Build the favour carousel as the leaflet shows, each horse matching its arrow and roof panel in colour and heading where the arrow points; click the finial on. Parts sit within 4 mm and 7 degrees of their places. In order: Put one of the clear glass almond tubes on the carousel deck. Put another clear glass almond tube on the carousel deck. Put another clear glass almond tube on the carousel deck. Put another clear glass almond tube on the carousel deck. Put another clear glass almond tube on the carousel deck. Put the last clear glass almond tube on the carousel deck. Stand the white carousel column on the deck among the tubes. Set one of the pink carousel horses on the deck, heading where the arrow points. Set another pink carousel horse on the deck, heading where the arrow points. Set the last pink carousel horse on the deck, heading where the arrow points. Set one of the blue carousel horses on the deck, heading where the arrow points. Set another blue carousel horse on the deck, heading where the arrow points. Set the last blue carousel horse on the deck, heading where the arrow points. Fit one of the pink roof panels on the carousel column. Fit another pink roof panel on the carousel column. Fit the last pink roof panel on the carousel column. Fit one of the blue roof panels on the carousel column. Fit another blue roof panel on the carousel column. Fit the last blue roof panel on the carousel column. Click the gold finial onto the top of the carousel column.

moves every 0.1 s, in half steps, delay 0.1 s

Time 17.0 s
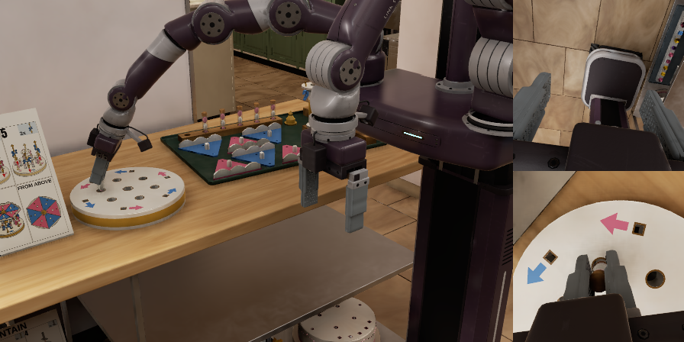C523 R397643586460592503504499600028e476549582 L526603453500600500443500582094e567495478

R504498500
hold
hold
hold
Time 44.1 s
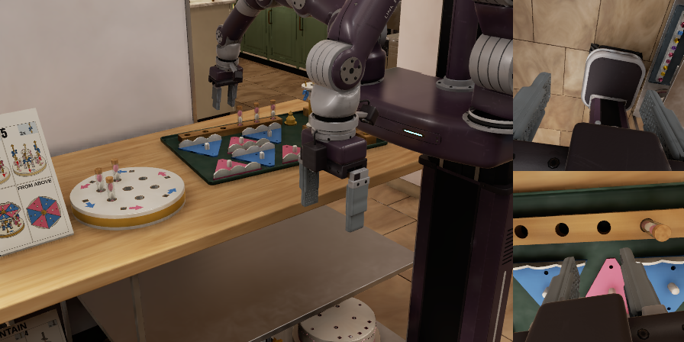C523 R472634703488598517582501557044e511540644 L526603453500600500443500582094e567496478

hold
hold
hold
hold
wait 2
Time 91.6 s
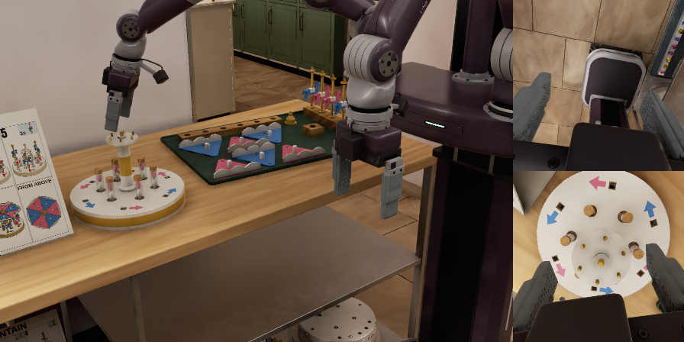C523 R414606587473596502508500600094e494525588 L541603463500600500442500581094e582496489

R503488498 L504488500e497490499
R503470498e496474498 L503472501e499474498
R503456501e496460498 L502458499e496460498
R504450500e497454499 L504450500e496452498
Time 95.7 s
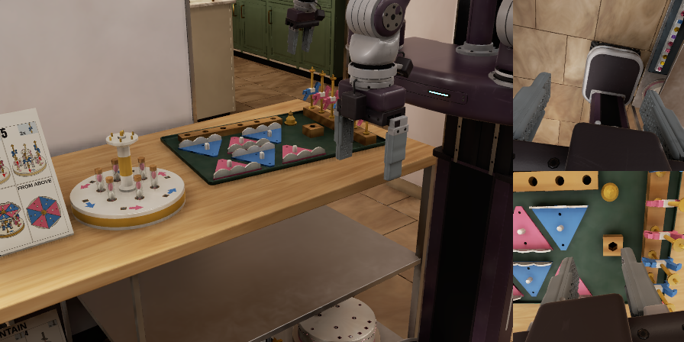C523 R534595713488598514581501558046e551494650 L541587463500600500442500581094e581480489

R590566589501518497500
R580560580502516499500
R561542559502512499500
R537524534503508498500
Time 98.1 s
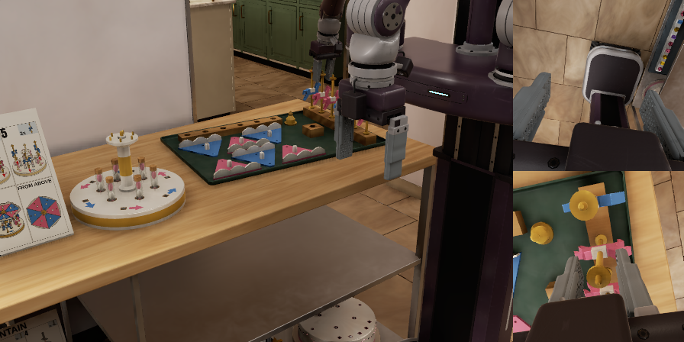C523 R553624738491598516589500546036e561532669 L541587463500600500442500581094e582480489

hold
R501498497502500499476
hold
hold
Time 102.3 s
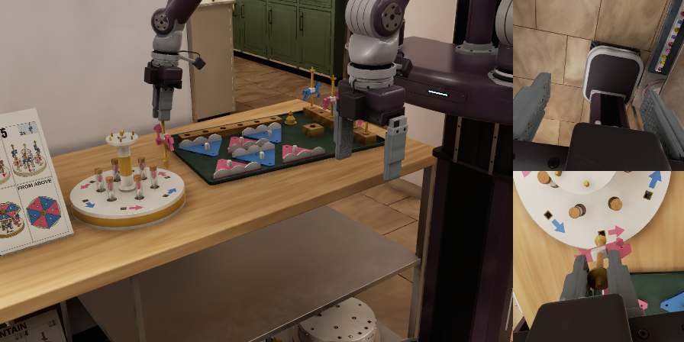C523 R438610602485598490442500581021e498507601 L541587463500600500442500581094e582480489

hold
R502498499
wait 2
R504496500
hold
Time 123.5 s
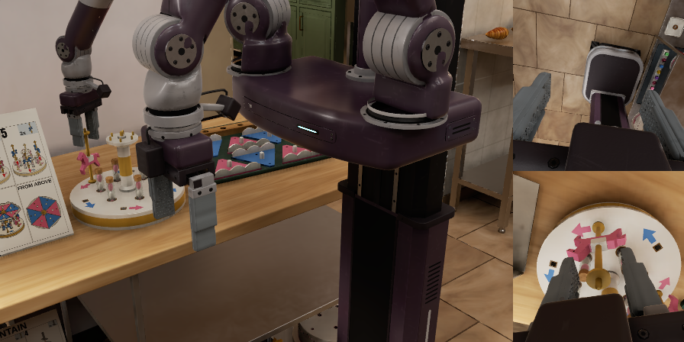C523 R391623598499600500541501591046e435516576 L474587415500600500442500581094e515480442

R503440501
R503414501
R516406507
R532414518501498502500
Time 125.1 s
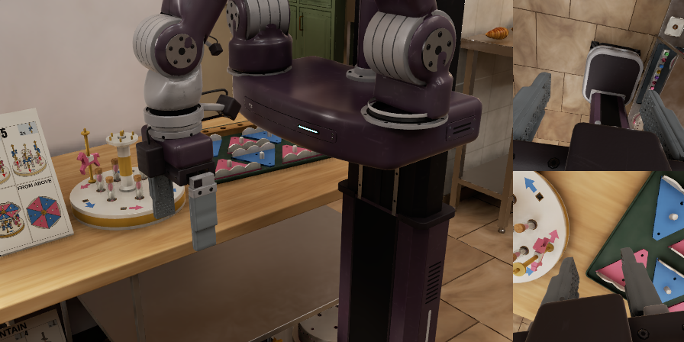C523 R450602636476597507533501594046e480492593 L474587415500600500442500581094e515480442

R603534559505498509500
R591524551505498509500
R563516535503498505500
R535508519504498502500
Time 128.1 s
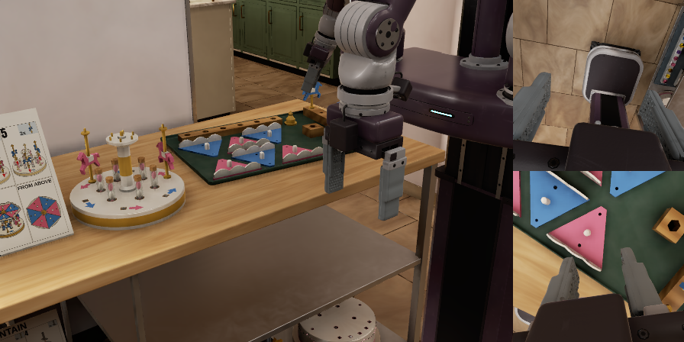C523 R539611669467594510531500595046e560503620 L537587433500600500442500581094e578480459

B441521500
B446520500
B452518500
B458515500
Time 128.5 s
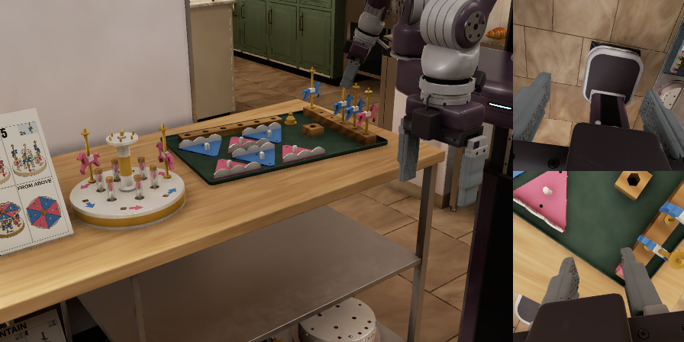C523 R566611677467594510531501595046e587503628 L564587441499600500442500581094e604480466

B464513500
B471510500
B479507500
B488504500
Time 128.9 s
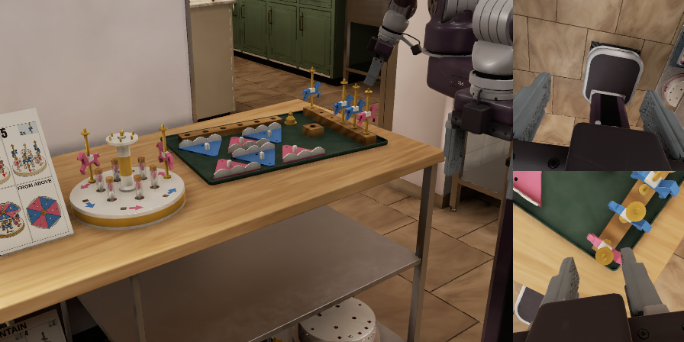C523 R582611680467594510531501595046e603503632 L579587445499600500442500581094e621480471

hold
hold
hold
hold
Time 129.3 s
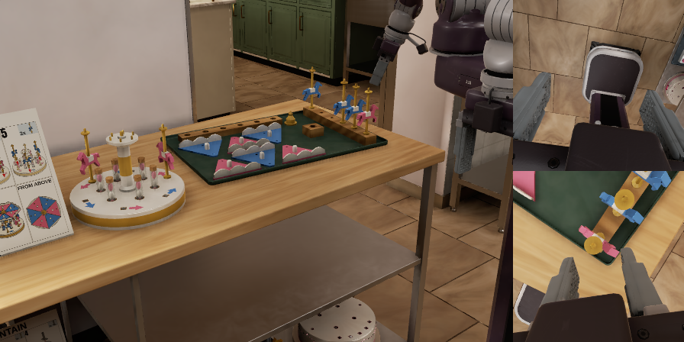C523 R586611682467594510531500595046e606503633 L583587446500600500442500581094e624480472

hold
R500506500
R492518498
R483534499503498501500
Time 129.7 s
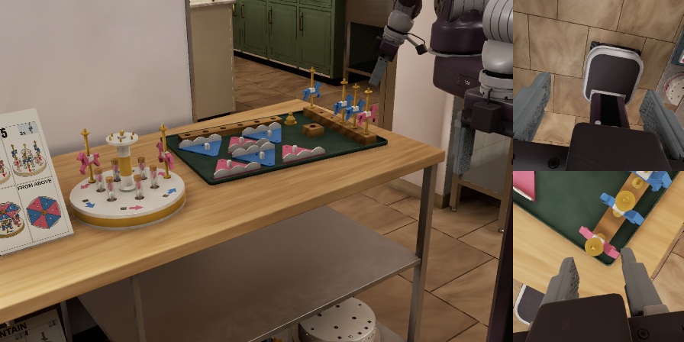C523 R585612682467594510531501595046e606503633 L583587446500600500442500581094e624480472

R479544501503498501497
R485538502503498501500
R491528501503500501493
R496520500
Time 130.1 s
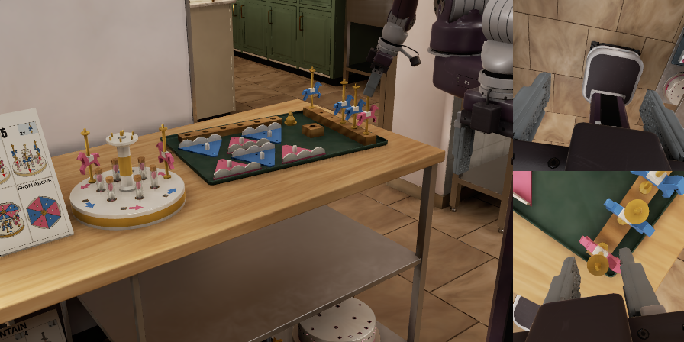C523 R581620682467594511529500596043e604510636 L583587446500600500442500581094e624480472

R496512500
R497506499
hold
hold
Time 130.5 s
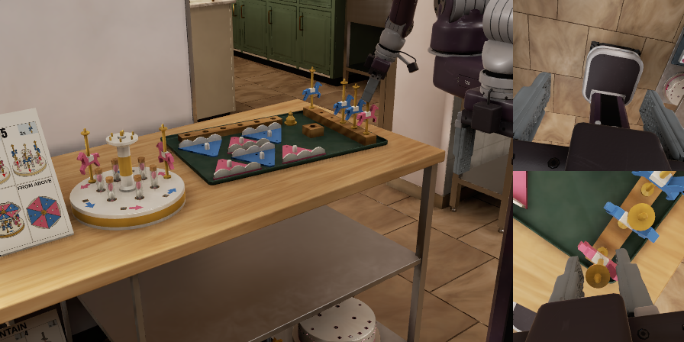C523 R580624683467594511530499595036e603513637 L583587446500600500442500581094e624480472

R502498499500500500476
hold
hold
hold
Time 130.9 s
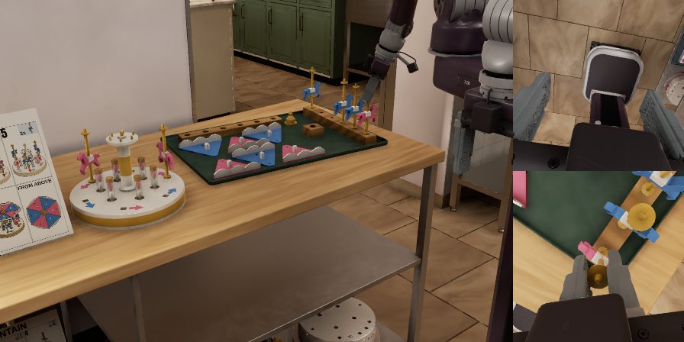C523 R580624683467594511530499595020e603513637 L583587446500600500442500581094e624480472

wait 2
R502482499
R502466499
R501446497
R501430497
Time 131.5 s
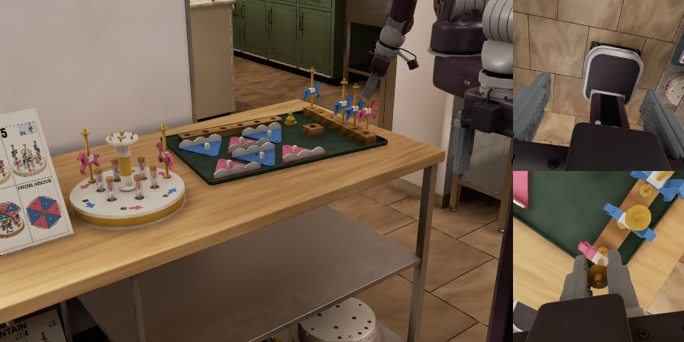C523 R580621683467594511530499595021e603511636 L583587446500600500442500581094e624480472

R501440497
R500460500
R500480500
hold
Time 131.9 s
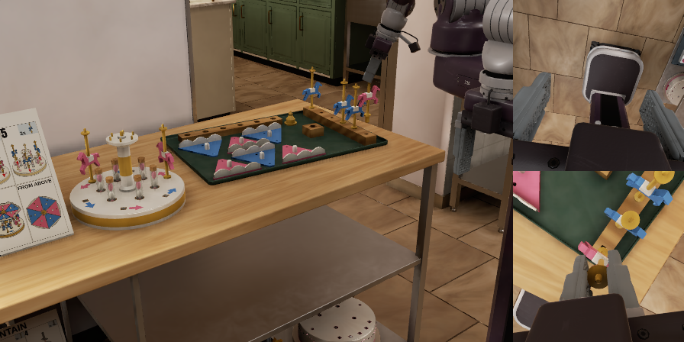C523 R580609683467594511530499595021e603502632 L583587446500600500442500581094e624480472

hold
hold
B501500500
B507496500
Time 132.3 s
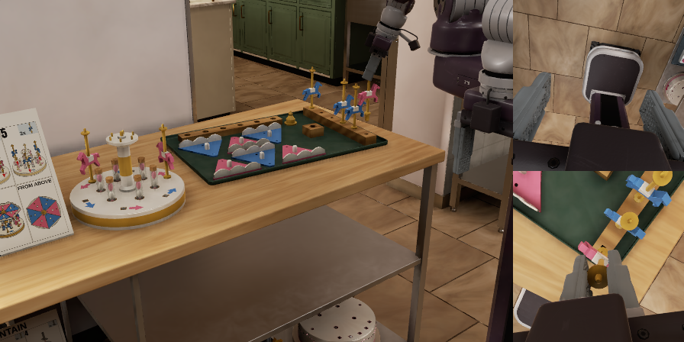C523 R580608683467594511530499595021e603501632 L583587446500600500442500581094e624480472

B519490500
B533484499
R486500497 B543479499
B548476499
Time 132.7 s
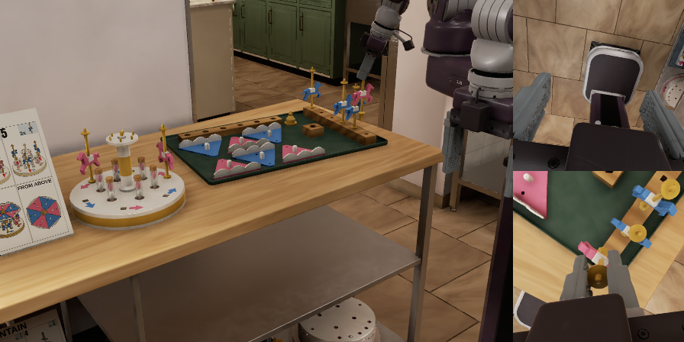C523 R573608682466593511530500595021e595501631 L576586445499600500442499582094e615480470

B550475499
B547477500
B539480500
B528486499
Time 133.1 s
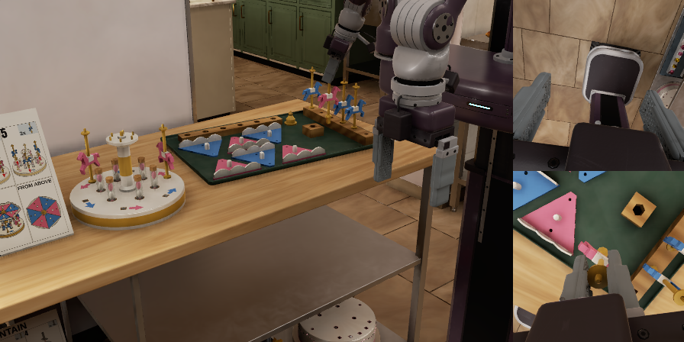C523 R547608678467594511530499595021e571501627 L550587441500600500442500582094e592480467

B515493500
hold
hold
hold
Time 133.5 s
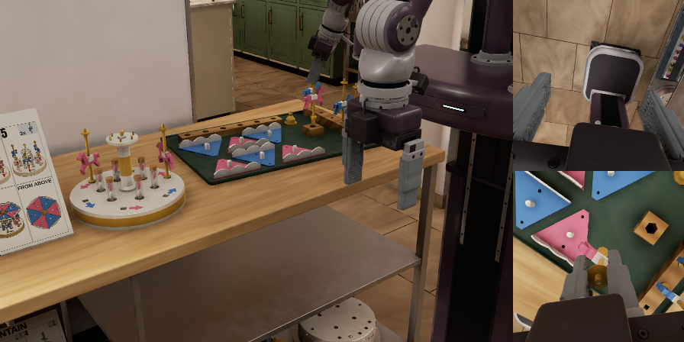C523 R539608676467594511530499595021e563501626 L541587440500600500442500582094e583480466

hold
hold
hold
hold
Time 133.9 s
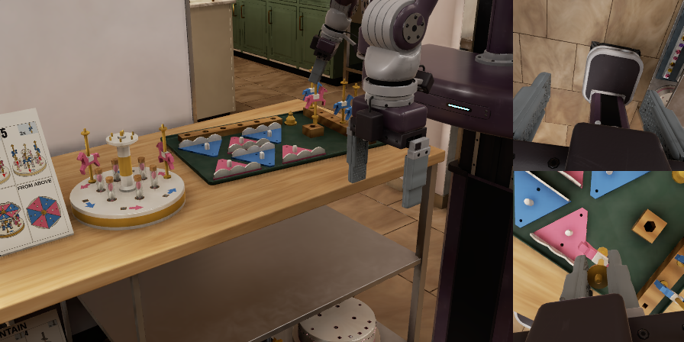C523 R540608677467594511530499595021e563501626 L542587440500600500442500582094e583480466

hold
hold
R501498497
R493496492
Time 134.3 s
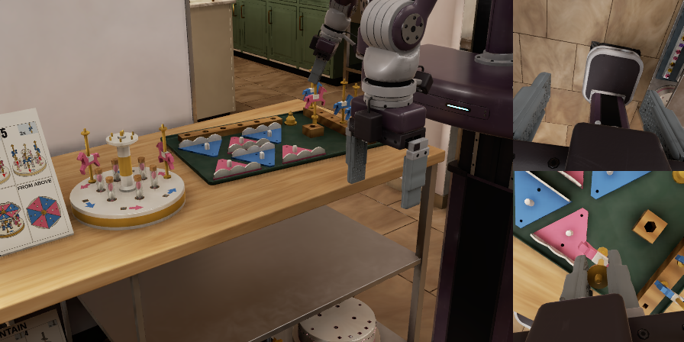C523 R540608677467594511530499595021e563501626 L542587440500600500442500582094e583480466

R481494484
R458486465
R435476446
R420464434500502500500
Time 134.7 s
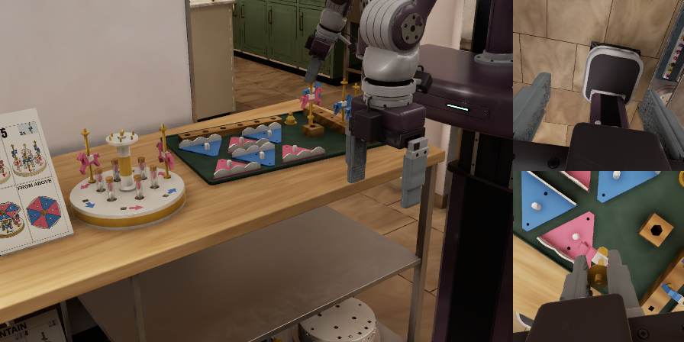C523 R535607673467594512530499595021e560499623 L542587440500600500442500582094e583480466

R411456425498504501500
R404450422498506501500
R404446422498506501500
R404444422498508501500
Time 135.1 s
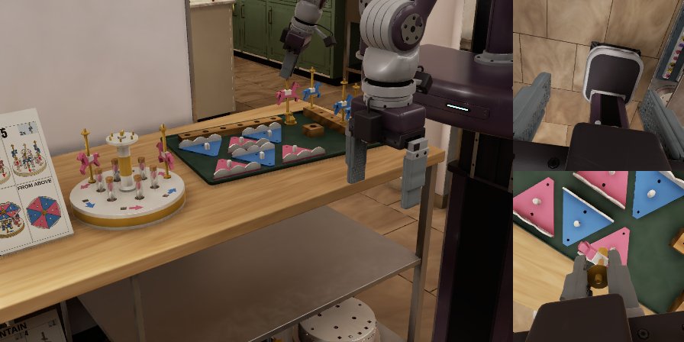C523 R515598657468594513534498594021e550489611 L542587440500600500442500582094e583480466

R406446421498510501500
R404450418498510501500
R403454416499510503500
R404466415499508503500
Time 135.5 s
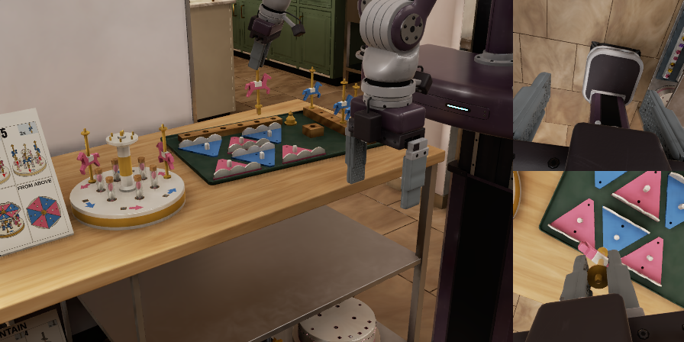C523 R494587640469594516541498591021e541479599 L542587440500600500442500582094e583480466

R405476413498508501500
R407484411498510501500
R408492410498510501500
R410496409499510503500
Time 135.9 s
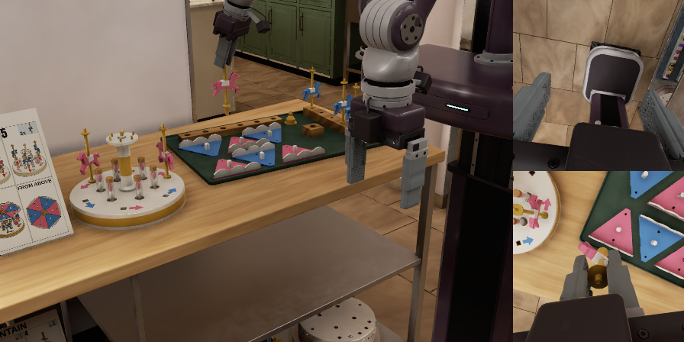C523 R474582621471594518548498588021e531475588 L542587440500600500442500582094e583480466

R412498408499510503500
R416498411499510503500
R417498412498510501500
R417498412498510501500
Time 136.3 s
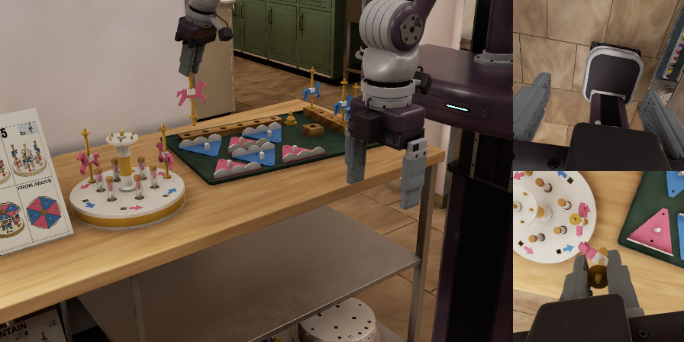C523 R454581601472594520555498584021e520480578 L542587440500600500442500582094e583480466

R419502413499510503500
R422514414499510503500
R423532416499508503500
R423560418499506503500
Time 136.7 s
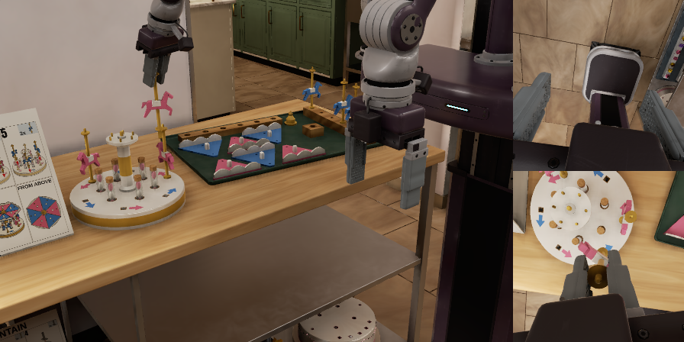C523 R436583582473594522561499579021e509490568 L542587440500600500442500582094e583480466

R426588421
R440598436
R458594453499500503500
R477568474
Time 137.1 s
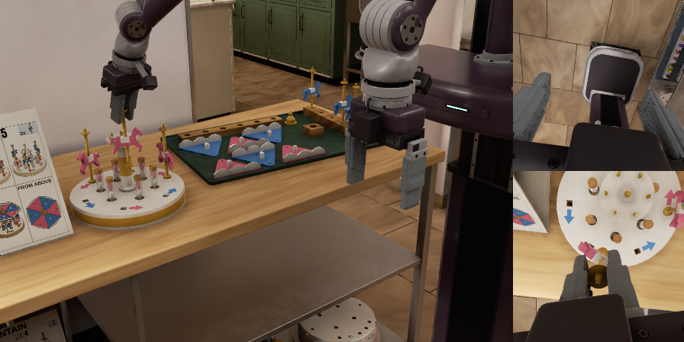C523 R421600565474594523564499577021e496511558 L542587440500600500442500582094e583480466

R494538490
R502514499
R504502502501500502500
hold
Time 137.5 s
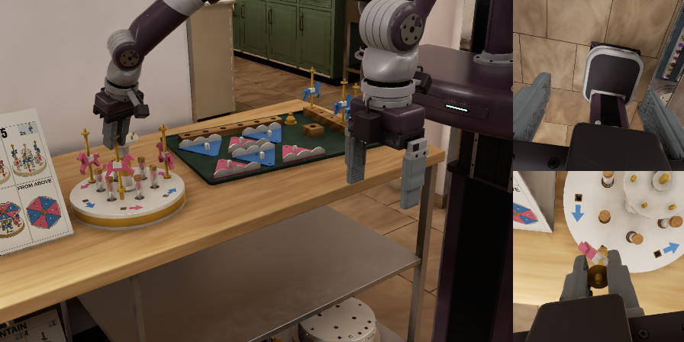C523 R417610561473594522564500577021e493522556 L542587440500600500442500582094e583479466

hold
hold
hold
hold
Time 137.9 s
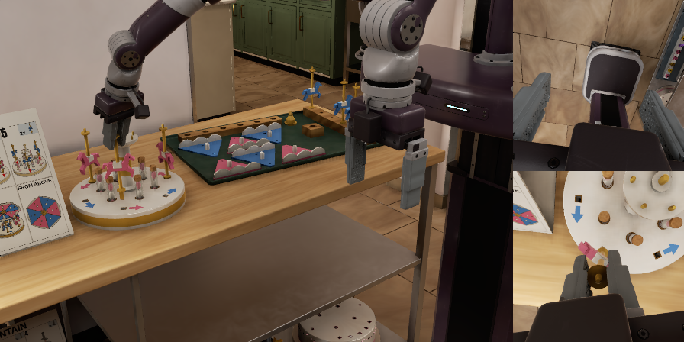C523 R417610561473594523564500577021e493522556 L542587440500600500442500582094e583480466

R505496501
hold
hold
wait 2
R502502499
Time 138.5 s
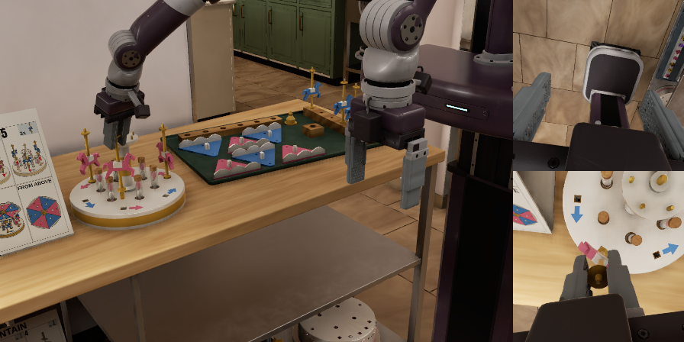C523 R418610561473594523564500577021e493522556 L542587440500600500442500582094e583480466

R502506499
R503508498
R502506496
R501506497
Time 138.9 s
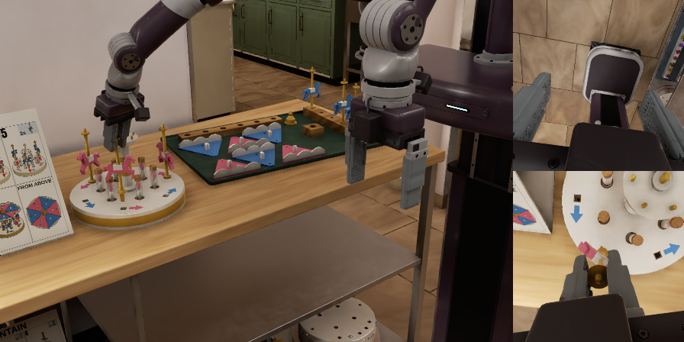C523 R417612561473594523564500577021e492523556 L542587440500600500442500582094e583480466

R502508499
R504508500
R504508500
R503508498
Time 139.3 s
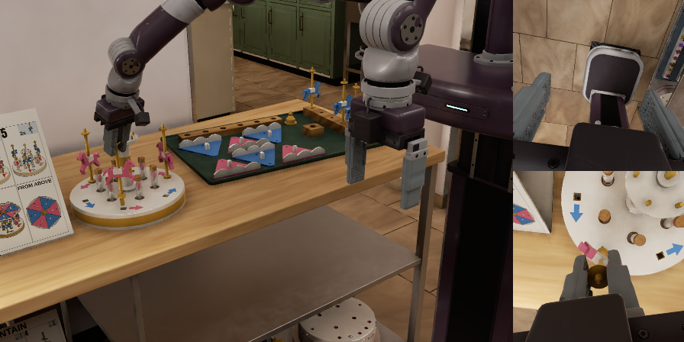C523 R417614561473594523564500577021e492525556 L542587440500600500442500582094e583480466

R502508499
R503506501
R503508501
R503508501
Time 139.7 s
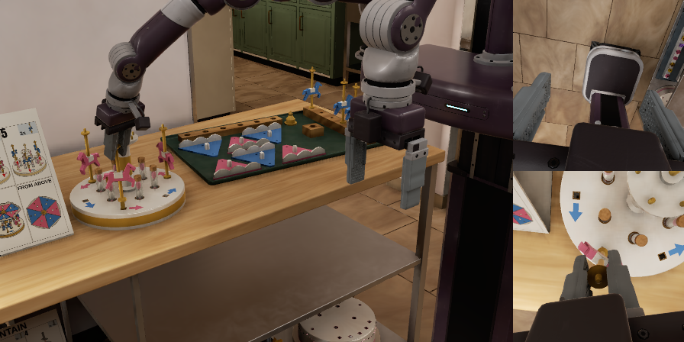C523 R417617561473594523564500577021e492527556 L542587440500600500442500582094e583480466

R503508501
R504508500
R504508500
R504508500
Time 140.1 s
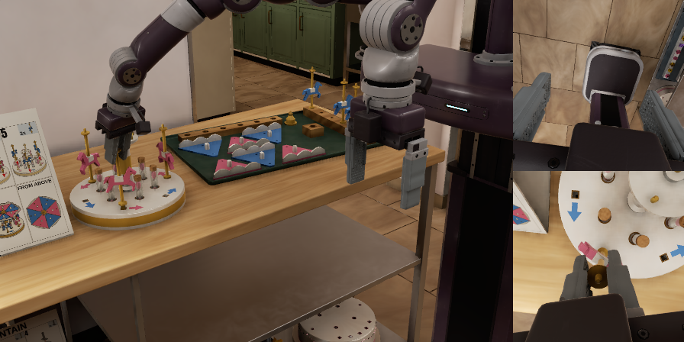C523 R417619561473594523564500577021e491529556 L542587440500600500442500582094e583480466

R503508501
R502506499
R502504499
R504502500
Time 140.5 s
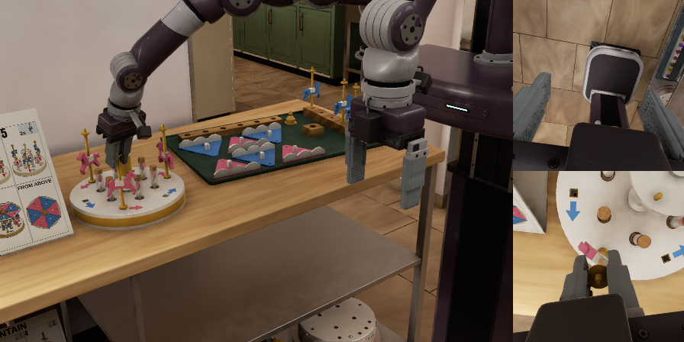C523 R417621561473594523564500577021e491531556 L542587440500600500442500582094e583480466

hold
hold
R503500501
R503500501502500499525
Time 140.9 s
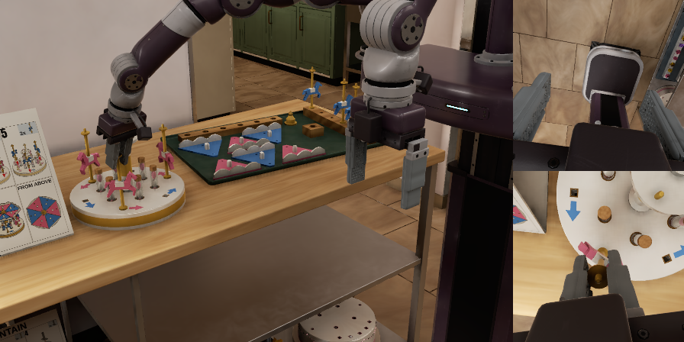C523 R417622561473593523564500577021e491531556 L542587440500600500442500582094e583480466

hold
R503500501500500500500
hold
hold
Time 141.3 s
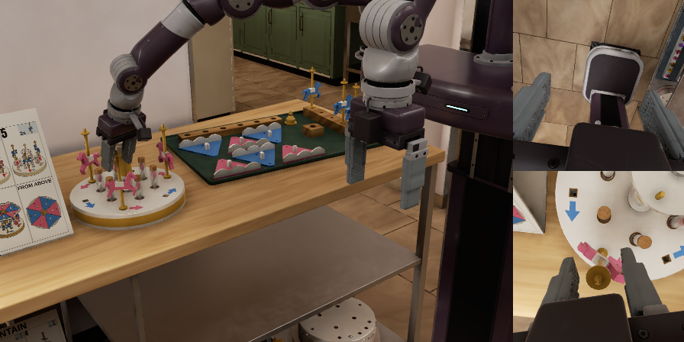C523 R417622561473594523564499577046e491531556 L542587440500600500442500582094e583480466

hold
R503484498
R502466499
R503434501
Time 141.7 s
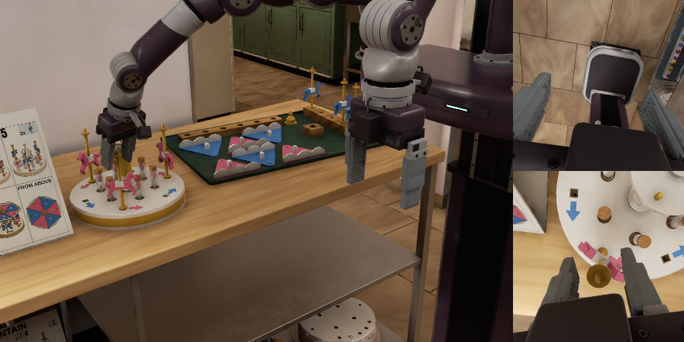C523 R417620561473594523564499577046e491530556 L542587440500600500442500582094e583480466

R507410503
R517404513500504500500
R533416531499508498500
R559446555498514497500
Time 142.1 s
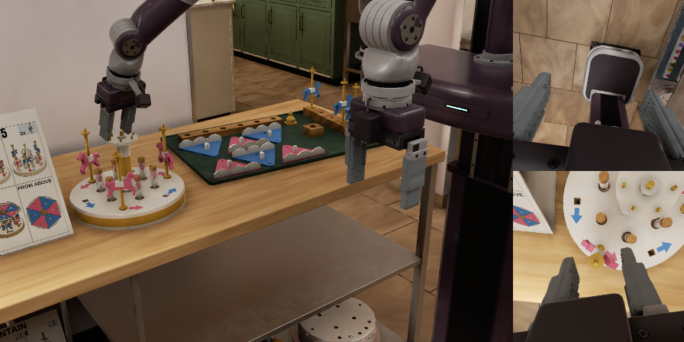C523 R419602563473593523565500576046e494517557 L542587440500600500442500582094e583480466

R582476577498518497500
R594490590498520497500
R601496593498522497500
R601496593498524497500
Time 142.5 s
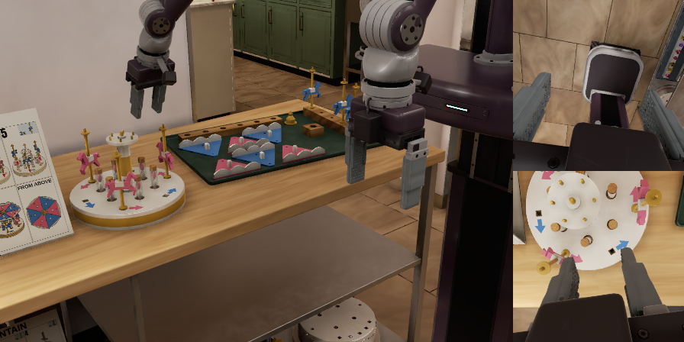C523 R436598580478594525575500567046e502501565 L542587440500600500442500582094e583480466

R601496593498524497500
R601498593498522497500
R603498592497522495500
R601498593498522497500e535470554 Le500502500
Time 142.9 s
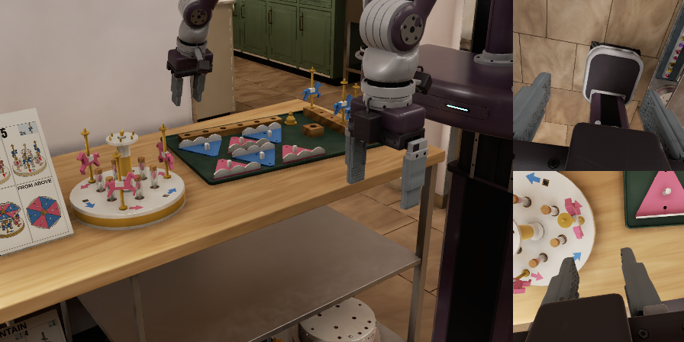C523 R458598601483595526585501553046e511491576 L542587440500600500442500582094e583480466

R601496593498524497500
R601496593498524497500
R601498593498522497500
R600498592499522498500
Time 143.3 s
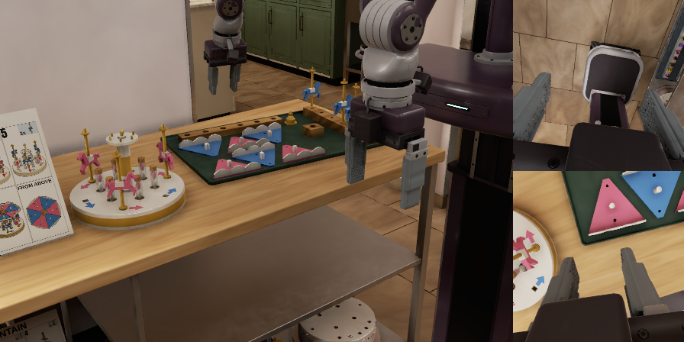C523 R479598622489596526592500538046e520486588 L542587440500600500442500582094e583480466

R600498592499522498500
R598496593498522497500
R598496593498524497500
R601498593499524498500
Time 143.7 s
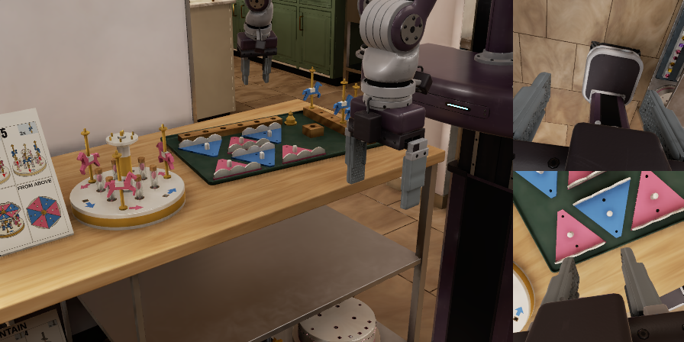C523 R500597642494597525597500523046e529484601 L542587440500600500442500582094e583480466

R599496594499522498500
R598496593497522499500
R599496594497522499500
R599498594499522498500
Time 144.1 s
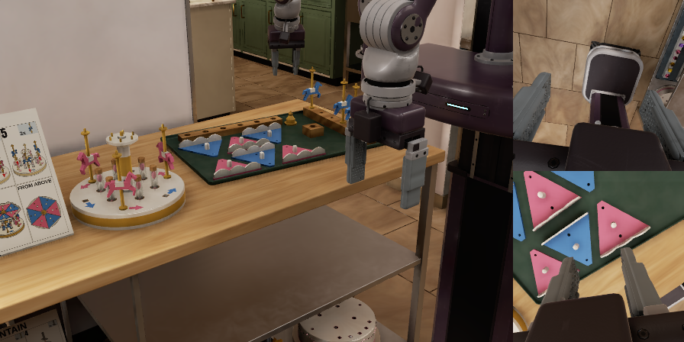C523 R521598663498598522600500506046e540485614 L542587440500600500442500582094e583480466

R600498592499522498500
R601500593499524498500
R599504594499524498500
R598522593499522498500
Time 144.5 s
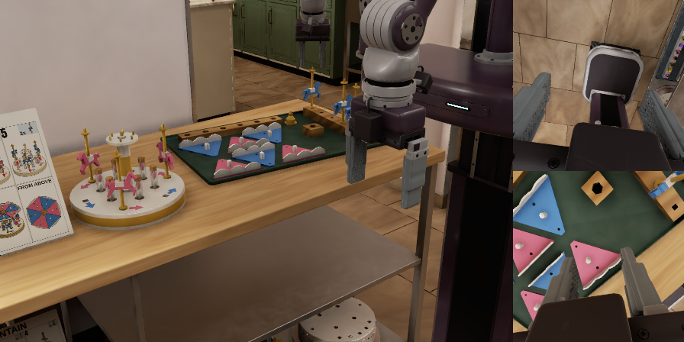C523 R542598683502598519599500489046e551489625 L542587440500600500442500582094e583480466

R597538591500522500500
R592548587500520500500
R583550576500518500500
R559538551500512500500
